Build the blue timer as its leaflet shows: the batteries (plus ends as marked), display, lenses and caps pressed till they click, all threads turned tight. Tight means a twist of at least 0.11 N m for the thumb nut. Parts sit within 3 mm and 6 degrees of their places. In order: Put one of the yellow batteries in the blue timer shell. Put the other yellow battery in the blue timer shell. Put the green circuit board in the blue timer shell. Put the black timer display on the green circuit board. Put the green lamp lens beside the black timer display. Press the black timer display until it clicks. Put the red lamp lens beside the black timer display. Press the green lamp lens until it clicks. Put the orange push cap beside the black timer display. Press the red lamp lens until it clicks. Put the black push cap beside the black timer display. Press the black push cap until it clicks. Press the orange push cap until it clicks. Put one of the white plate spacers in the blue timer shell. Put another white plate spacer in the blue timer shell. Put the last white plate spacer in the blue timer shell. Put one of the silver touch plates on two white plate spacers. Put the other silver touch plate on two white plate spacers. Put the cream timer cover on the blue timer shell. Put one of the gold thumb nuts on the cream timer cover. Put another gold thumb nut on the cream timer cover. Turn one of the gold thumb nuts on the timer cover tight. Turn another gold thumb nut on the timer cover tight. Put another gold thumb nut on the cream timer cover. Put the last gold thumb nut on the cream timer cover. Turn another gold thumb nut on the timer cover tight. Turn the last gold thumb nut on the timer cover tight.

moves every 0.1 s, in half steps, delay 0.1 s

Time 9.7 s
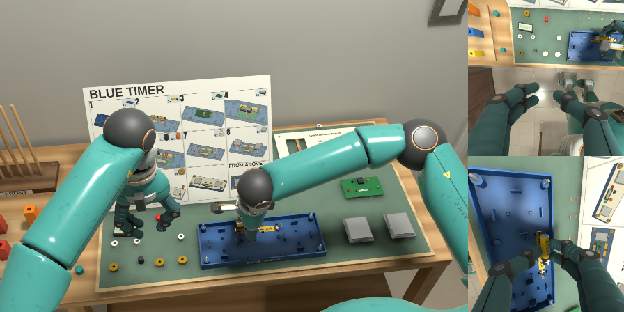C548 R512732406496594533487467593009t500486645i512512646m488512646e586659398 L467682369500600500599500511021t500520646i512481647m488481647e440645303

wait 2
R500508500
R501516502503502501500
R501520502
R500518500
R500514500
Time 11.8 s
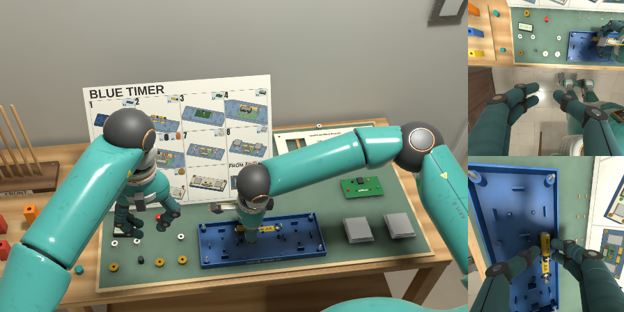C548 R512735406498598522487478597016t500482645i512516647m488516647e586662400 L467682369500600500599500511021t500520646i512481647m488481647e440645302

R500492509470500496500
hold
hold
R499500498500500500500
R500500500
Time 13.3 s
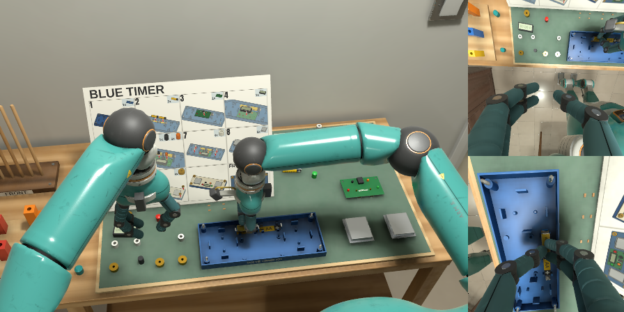C548 R512734407500600503487497599000t500493645i512506646m488506646e586667402 L467682369500600500599500511021t500520646i512481647m488481647e440645303

R500502500t500508497i500494498
R500506500t500504499i500496499m500496499
R500512500t500501500i500499500m500499500
R502514499
R501516497t500502499i500498500m500499500
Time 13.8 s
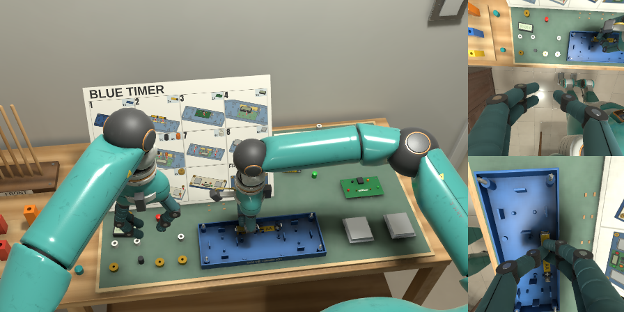C548 R512735407500600503487497599000t500495645i512504646m488504646e586668402 L467682369500600500599500511021t500520646i512481647m488481647e440645302

R501520497t500504498i500497499m500497499
R501522497
R501518497m500498499
hold
R501518497499500498500t500503499
hold
R501514497 Lt500495500i500505500m500505500
R500504500
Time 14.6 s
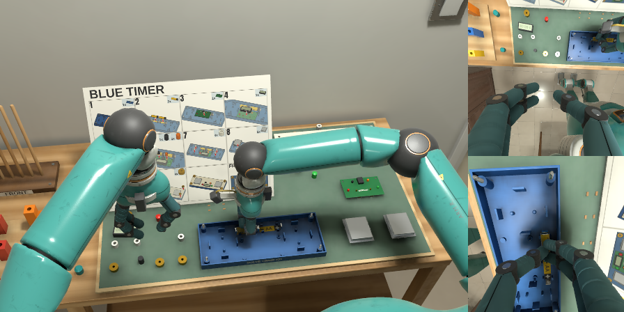C548 R512736407500600504488496599000t500495644i512504645m488504645e587669402 L467682369500600500599500511021t500520646i512481647m488481647e440645303

R500490500e497488495 L501502502t500494500i500505500m500505500
R504472498 L511506508t500495500i500505500m500505500
R510460498t500504498m500496499 L525514517500502500500t500490496i500508497m500508497
R530472493500496500500t500505498i500496499 L548528533500516500500t500498500i500503500m500503500
R551488485500494500500t500506497i500495498m500495498 L568542548500532500500t500490496i500508497m500508497e510480559
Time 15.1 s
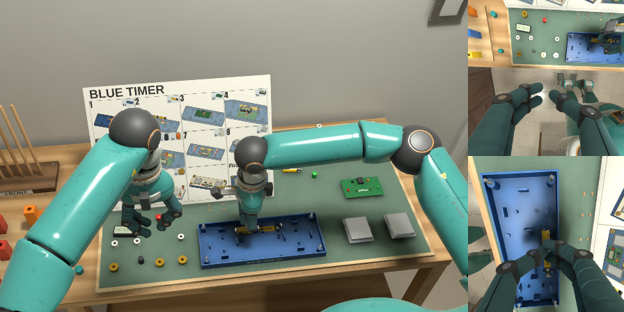C548 R513731406500600504487496599000t500495644i512504646m488504646e588665402 L469684371499600500599501511006t500512645i512489646m488489646e441644305

R578496479498492501500t500506497 L582550557500540500500t500503501i500498501m500498501e528468569
R598496474497488499500t500506497m500495498 L590554562502544499500t500503501i500498501m500498501e551456571
R607496470497486499500 L593556563502544499500e551466582
R605494471497488499500t500501500i500499500m500499500 L588554561501542497500e537490593
R594496474497490499500 L576548555501538497500e526506589
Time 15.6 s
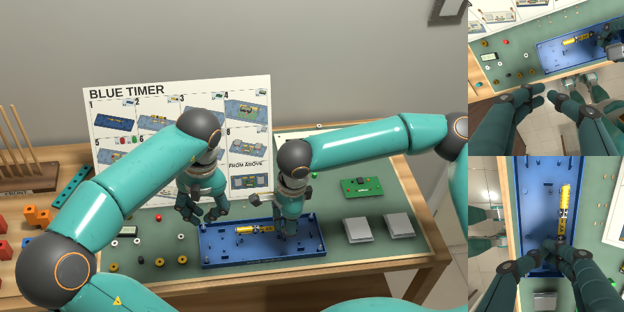C548 R535729400500600503478497598000t500496644i512503646m488503646e609661406 L491697386498600500597502475004t500511645i512490646m488490646e451634324

R582498477497490499500t500501500 L569542549503534496500e523514582
R576498478499490498500 L562536544504532498500e513528580
R560498481499492498500 L549530534502524499500e501542572
R542498487t500502499 L536522525500518500500e493548561
R535498490497496499500 L530518521500516500500e488558559
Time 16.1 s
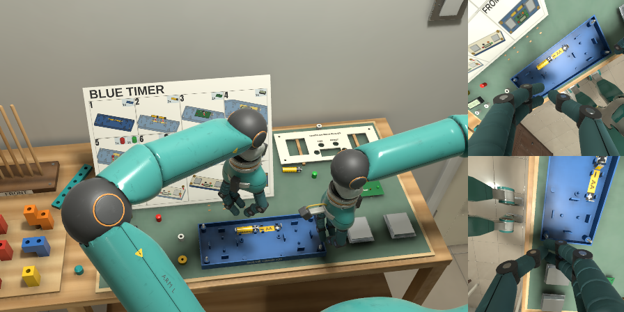C548 R558728393499600502469498595000t500495645i512504646m488504646e631659405 L510708399499600501584501446005t500512645i512489647m488489647e457640347

R535498490497496499500 L528516518502514499500e484572560
R537498489499496498500 L519512513501508497500e479576550
R535498490499496498500 Le487550528
R522498494 L501502502
hold
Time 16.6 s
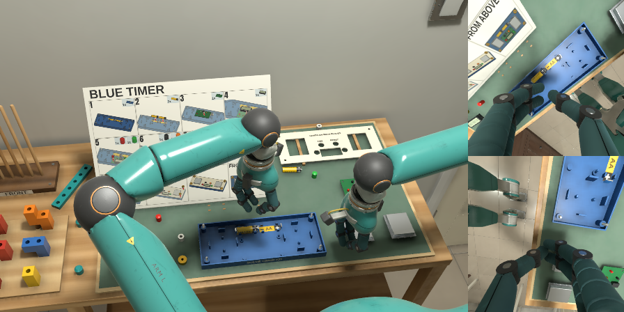C548 R567727390500600501466499594000t500495645i512504646m488504646e640659402 L515712403500600501579501438005t500512645i512489647m488489647e453656361

R500500500500500500500
L500500500
hold
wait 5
L489500494500502500500
L474498486500504500500
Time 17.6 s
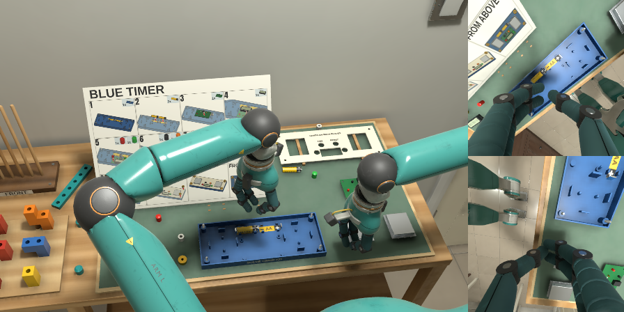C548 R568727390500600500466500594000t500495645i512504646m488504646e641659402 L515712403500600501578501438005t500512645i512489647m488489647e453657361

L451496474500506500500
L428496463500508500500
L413496455500510500500
L407494451498512501500
L411494455498512501500
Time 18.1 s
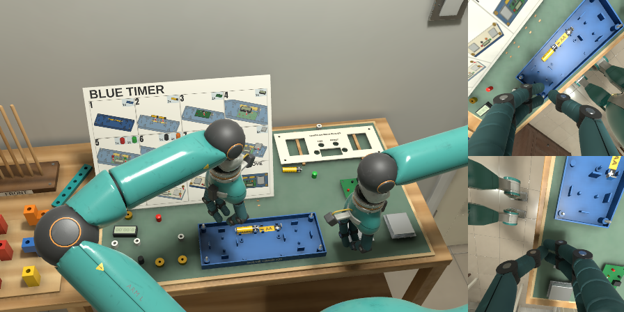C548 R568727390500600500466500594000t500495645i512504646m488504646e641659402 L497711394500600501574501432005t500512645i512489647m488489647e441659348

L420496460498510501500
L443496472498506501500
L466496483500504500500
L486500493
L497500499
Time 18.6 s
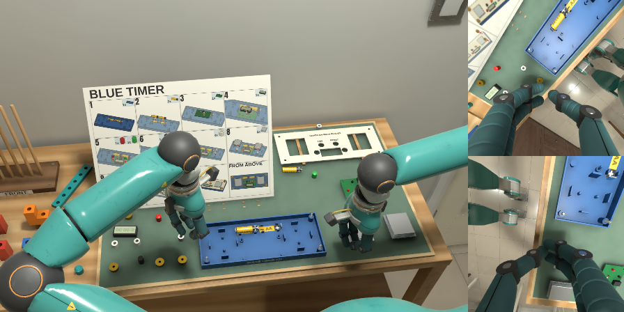C548 R568727390500600500466500594000t500495645i512504646m488504646e641659402 L481710386500600501569500427005t500512645i512489647m488489647e430664332

L500500500
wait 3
L498498501
L495498503501498502500
L490496502503496501500
L487494501503496501500
L483492501503496501500
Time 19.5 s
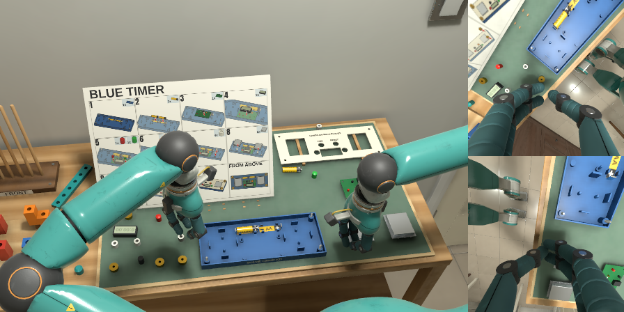C548 R568727390500600501466500594000t500495645i512504646m488504646e641659402 L480709386500600501570501428005t500512645i512489647m488489647e430664331

L479492503504494500500
L478492504504492500500
L475492503504492500500
L473490504506492499500
L472490502508492498500
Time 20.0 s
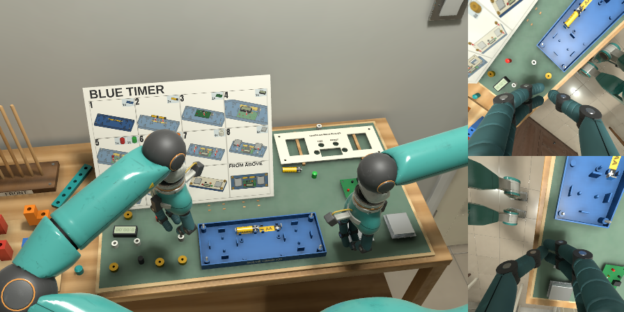C548 R568727390500600501466500594000t500495645i512504646m488504646e641659402 L475707387499600505573504432005t500512645i512489647m488489647e428666327

L470490503508490498500
L469492504505490497500
L468494502507490497500
L468494502506490495500
L469496504506490495500e488522484
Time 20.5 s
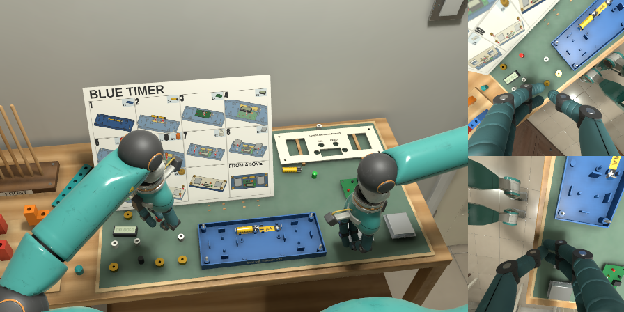C548 R568727390500600500466500594000t500495645i512504646m488504646e641659402 L466705388501599512580506440005t500512645i512489647m488489647e426669321

L469498505507492492500e487532486
L470500507509492491500e485540487
L469504510508492489500e485546492
R500502500 L476508511506494489500e488544499
L484510512506494489500e492538502
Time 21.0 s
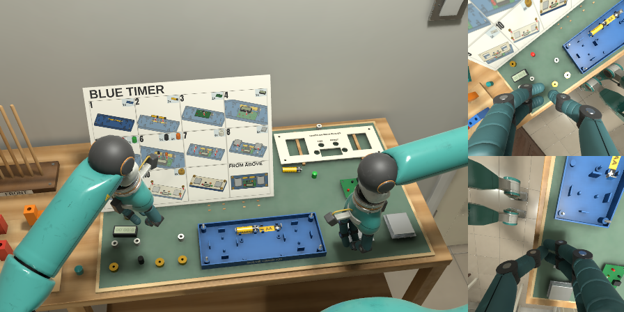C548 R568727390500600501466500594000t500495645i512504646m488504646e641659402 L458705389507598519585504447005t500512645i512489647m488489647e423677317

L490512516506496489500e493542508
L494514520506500489500e494544516
L500514524505502487500e496546524
L506514528503504488500e497544526
L514514531504506489500e498540534
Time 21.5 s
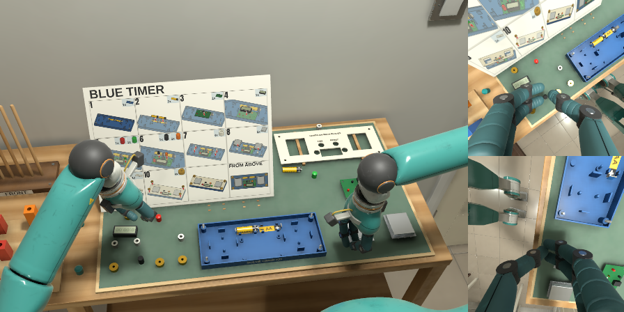C548 R568727390500600501466499594000t500495645i512504646m488504646e641659402 L456708394519595523586496449005t500512645i512489647m488489647e421689320

L522516534504508489500e504540542
L529514535502510490500e506538546
L537512538502512490500e510534555
L545512541501514493500e514530558
L553510542501518493500e518522562
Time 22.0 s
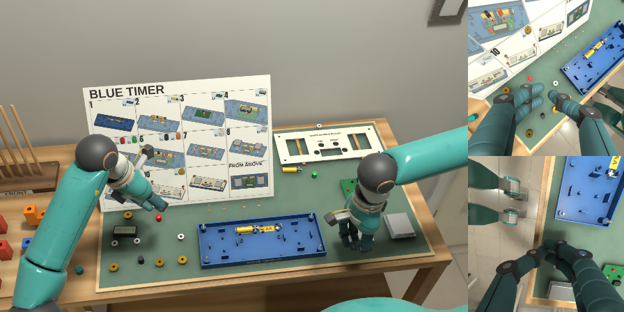C548 R568728390500600500466500594000t500495645i512504646m488504646e641659402 L463712404530592523580489441005t500512645i512489647m488489647e422700332

L561510540499522494500e521518565
L569514539498524496500
L574510536499526498500
L579510532498528501500e536504573
L582510530497530504500e537492569
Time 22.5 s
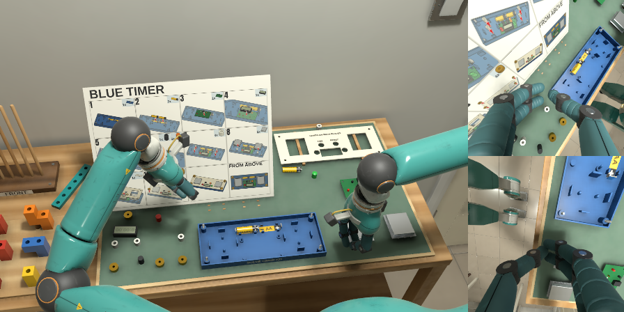C548 R568728390500600501466500594000t500495645i512504646m488504646e641659402 L480715414538591515565485426005t500512645i512489647m488489647e429705351

L584508525498532505500e540486567
L584506518499530507500e543484564
L580502516501530511500e546480560
L576500511501528513500e549478559
L570500509501526513500e545472550
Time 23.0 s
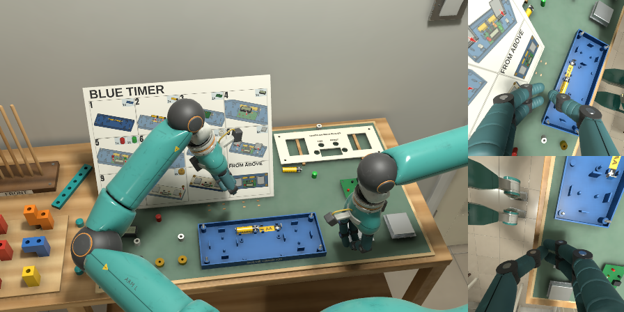C548 R568727390500600501466500594000t500495645i512504646m488504646e641659402 L503717420534594502542487410005t500512645i512489647m488489647e441701370

L564500505501526513500e545466545
L559498503502524514500e545466541
L554496501503522516500e546466536
L547496500503520516500e543468531
L541496498504516514500e538468524
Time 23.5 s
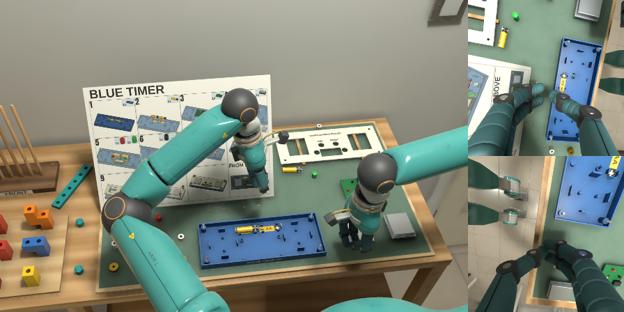C548 R568727390500600501466500594000t500495645i512504646m488504646e641659402 L520716422520598497521493403005t500512645i512489647m488489647e454692383

L535498499504514514500e536468521
L529496500504514514500e532468516
L524496500503512512500e528474513
L520498500502510510500e525476511
L515498500502508508500e519480507
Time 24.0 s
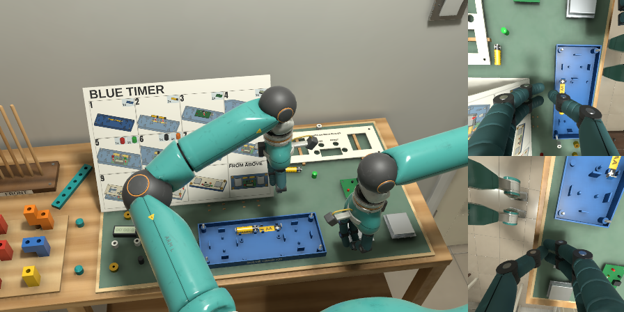C548 R568727390500600501466500594000t500495645i512504646m488504646e641659402 L529715421506600499508498400005t500512645i512489647m488489647e464683388

L511498499503504507500
L508498498503502505500
hold
L503500501500502500500
hold
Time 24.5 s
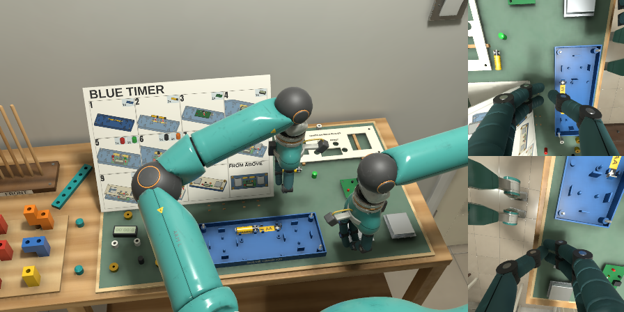C548 R568728390500600500466500594000t500495645i512504646m488504646e641659402 L532715421500600500504500400005t500512645i512489647m488489647e468680390

L500500500
hold
R502500499 L498500501
R512500503 L503504512e504486500
R528500507 L507510525e512476503
R550498512500502500500 L515518551e527474510
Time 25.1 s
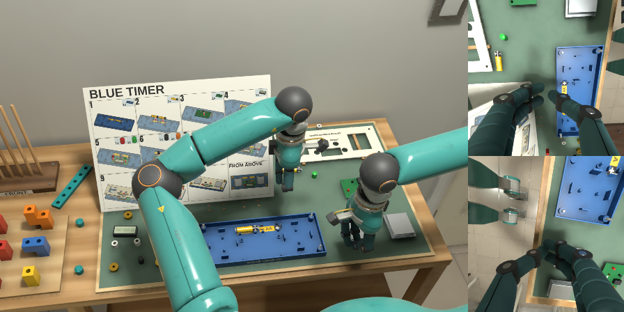C548 R570727391500600501466499594000t500495645i512504646m488504646e643659402 L532716423500600500503500400005t500512645i512489647m488489647e468679390

R568498517500506500500 L522526576e546488518
R560500516500506500500 L529532595503500501500e567506526
R541500512 L529540601e580520529
R520498506499502498500 L524544588503500501500e575520523
L518550567504500500500
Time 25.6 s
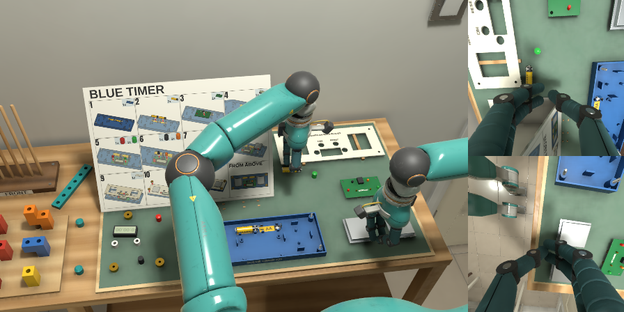C548 R584727394500600500469500595000t500495645i512504646m488504646e658661395 L539724446500600500503500400005t500512645i512489647m488489647e483678395

R500500500500500500500 L511546539504500500500
L505538515
L502520504
hold
hold
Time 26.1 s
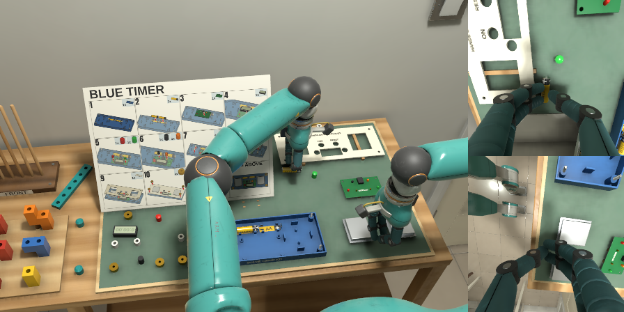C548 R584727394500600500469500595000t500495645i512504646m488504646e659661395 L541733453500600502503502400005t500512645i512489647m488489647e491683397

hold
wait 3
L498506501
L495514503500502500500
L496516502
L498512501
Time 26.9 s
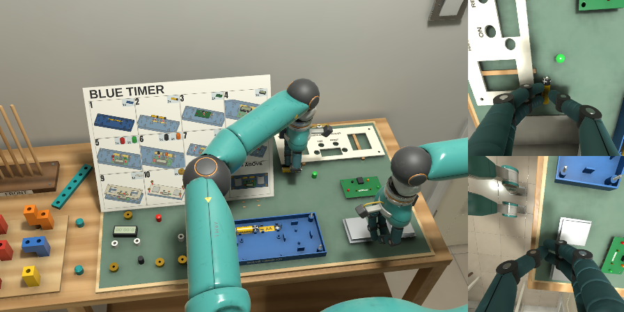C548 R584727394500600500469500595000t500495645i512504646m488504646e659661395 L540735453500600502503502400005t500512645i512489647m488489647e491684397

L500508500
hold
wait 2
L500502500
Lt500500501
hold
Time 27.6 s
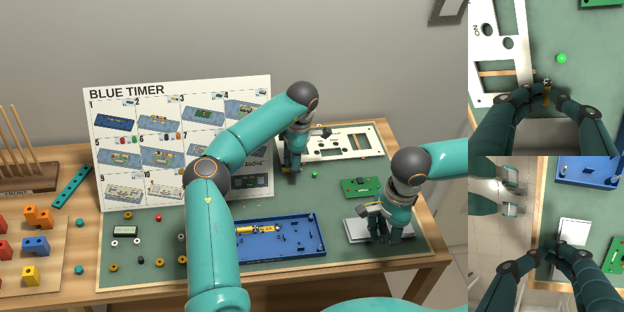C548 R584727394500600500469500595000t500495645i512504646m488504646e659661395 L540736453500600502502502400005t500512645i512489647m488489647e491685397

hold
hold
L500500491m500501500
L500498482i500501500
L501498478
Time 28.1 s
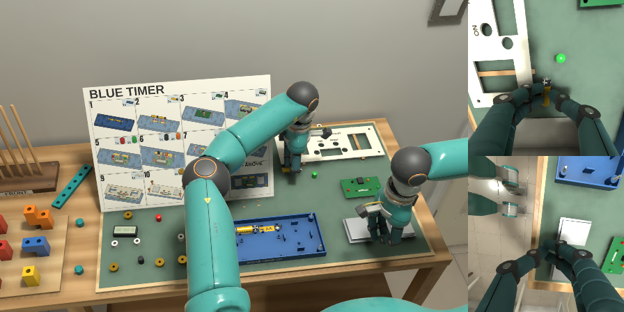C548 R584727394500600500469500595000t500495645i512504646m488504646e659661395 L541736453500600502502502400005t500512646i512489647m488489647e490685397

L500500476
L500502476
L501504478
L500504487i500499500m500499500
hold
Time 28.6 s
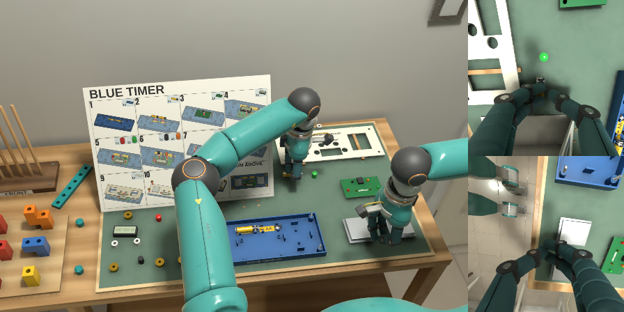C548 R584727394500600500469500595000t500495645i512504646m488504646e659661395 L541735446499600502502502400004t500512646i512491646m488491646e485684396

Li500498501m500498501
hold
Lm500497501
Li500497501m500497501
hold
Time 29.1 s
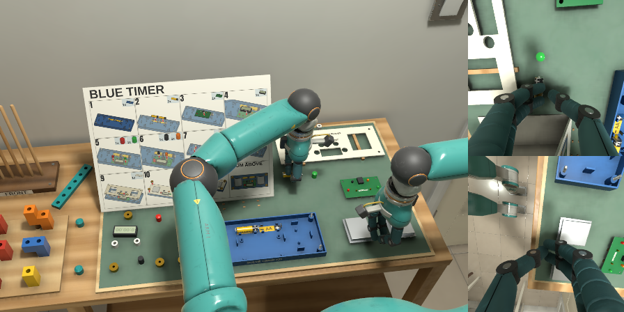C548 R584727394500600500469500595000t500495645i512504646m488504646e659661395 L541735446500600502502502400004t500512646i512491646m488491646e485684396

hold
Lm500497501
hold
L499498503t500507499i500489501m500489501
L499488507i500488501m500487501
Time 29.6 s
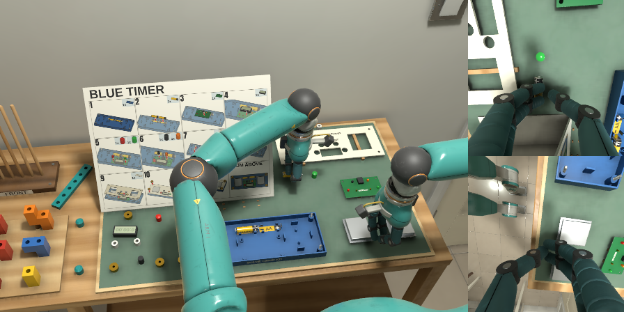C548 R584727394500600500469500595000t500495645i512504646m488504646e659661395 L541735446500600502502502400005t500512646i512490646m488490646e485684396

L500482515i500488501m500488501
L501482522i500496500m500497500
L500488518498498501500i500502500m500502500
L500494509m500504499
L501498502500500500500
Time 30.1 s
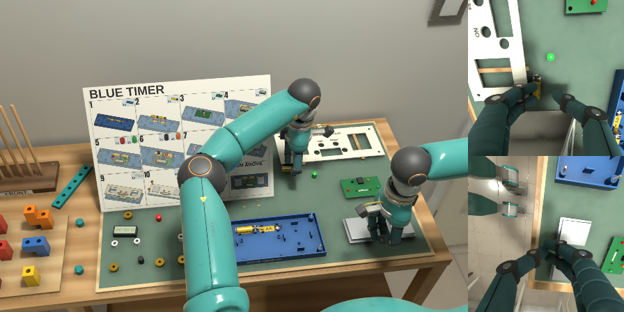C548 R584727394500600500469500595000t500495645i512504646m488504646e658661395 L541732450499600501503501400021t500519645i512480647m488480647e488683397

L500500500
Lm500501500
hold
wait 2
L500502509t500496500i500506499m500505500
L499504521502502499500
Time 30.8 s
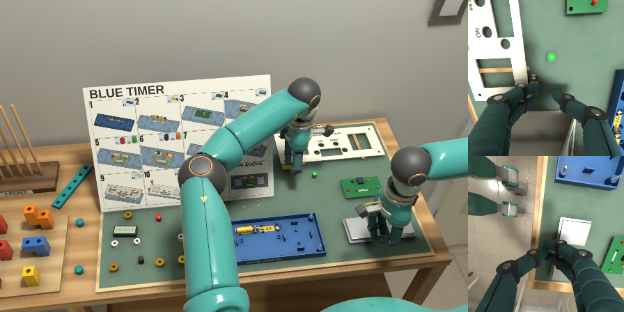C548 R584727394500600500469500595000t500495645i512504646m488504646e659661395 L540731450499600501503501400019t500519645i512482647m488482647e489682397

R500500500 L500506529i500506500m500505500
L500506533t500496500i500504500m500504500
L498506534t500499500i500501500m500501500
L499508531t500495499i500503499m500504499
L500510520t500501500i500501500m500501500
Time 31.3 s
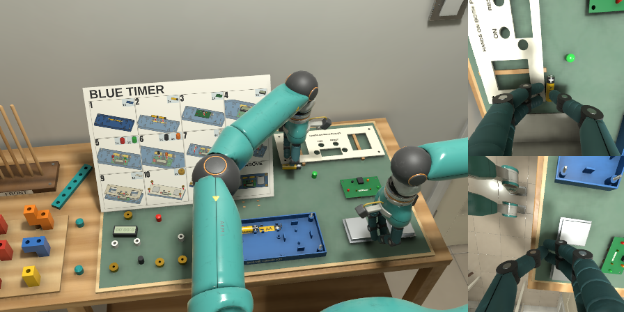C548 R584727394500600500469500595000t500495645i512504646m488504646e658661395 L540733458500600501502501400008t500513645i512489647m488488647e495683398

L499512507t500497499i500503499m500503499
L498508501t500500501i500500501m500500501
Lt500498500i500501500m500502500
Lt500496499i500503499m500504499
Lt500500501i500499500m500499500
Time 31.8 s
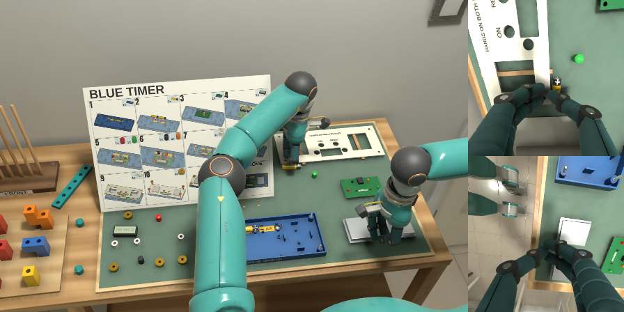C548 R584727394500600500469500595000t500495645i512504646m488504646e658661395 L540735460500600502502502400004t500511645i512490647m488490647e498684398

L500502500t500501501i500499500
hold
Lm500499500
hold
hold
Lt500502500
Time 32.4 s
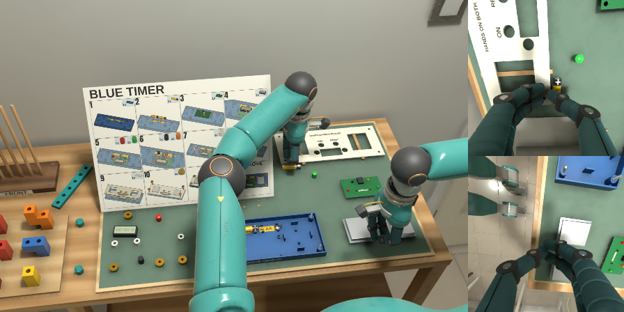C548 R584727394500600500469500595000t500495645i512504646m488504646e658661395 L540735460500600502502502400004t500511645i512490646m488490646e498684398

L500502500
hold
hold
hold
L500502496t500502501
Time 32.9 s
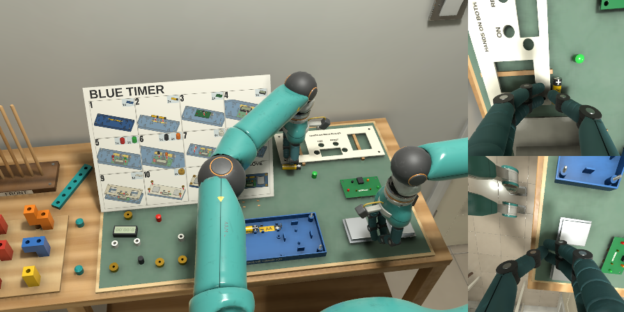C548 R584727394500600500469500595000t500495645i512504646m488504646e658661395 L540735460500600502502502400004t500511645i512490646m488490646e498685398

L501502488
L500502487
L500504487t500503502
L501506488
L501506488t500504502
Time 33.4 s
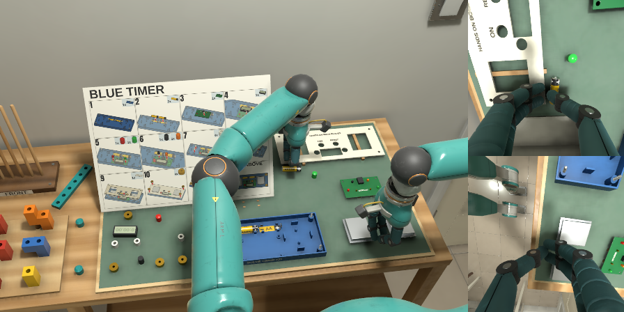C548 R584727394500600500469500595000t500495645i512504646m488504646e658661395 L540735457500600502502502400002t500509644i512490646m488490646e495684398

L500506487t500504502
L500508487t500506502
L500508487t500507503
L500508487t500508503
L500510487
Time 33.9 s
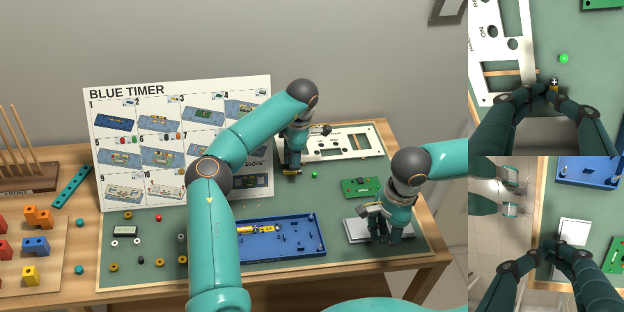C548 R584727394500600500469500595000t500495645i512504646m488504646e658661395 L541735454500600502502502400002t500509644i512490646m488490646e492685397

L500512487t500508503
L499514489t500508503
L499516489t500508503
L499514489
L499510487t500507503
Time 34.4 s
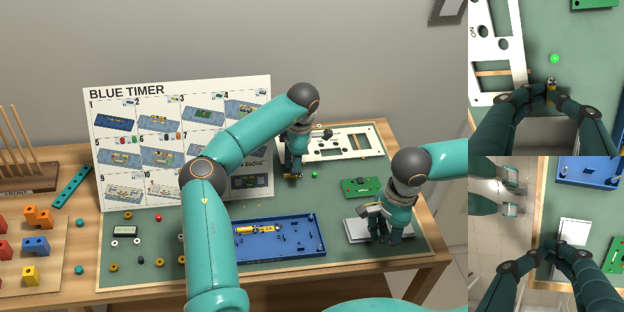C548 R584727394500600500469500595000t500495645i512504646m488504646e658661395 L541735451500600502502502400005t500512645i512490646m488490646e489685397

L499506487
L499502489t500502501
L499500489
L499498489t500498500
Lt500496499
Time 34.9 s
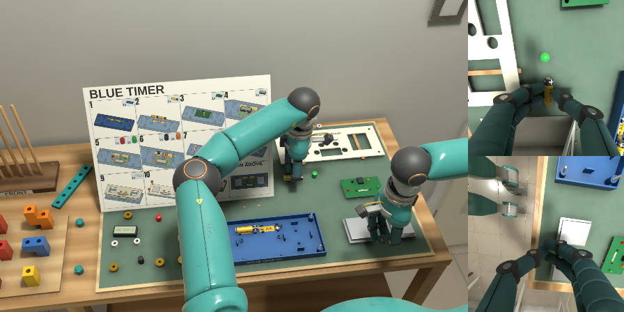C548 R584727394500600500469500595000t500495645i512504646m488504646e658661395 L541736447500600502502502400011t500518648i512490646m488490646e486685396

Lt500495498
L500498500
L500496500
L500494500t500498499
L500492500t500499500
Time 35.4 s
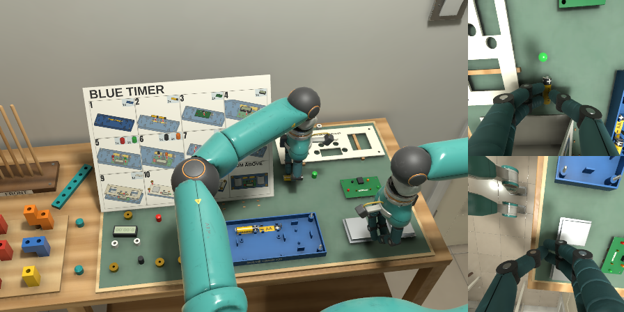C548 R584727394500600500469500595000t500495645i512504646m488504646e658661395 L541735447500600502502502400006t500513646i512490646m488490646e485684396

L500488500
L500486500
hold
L500498500
hold
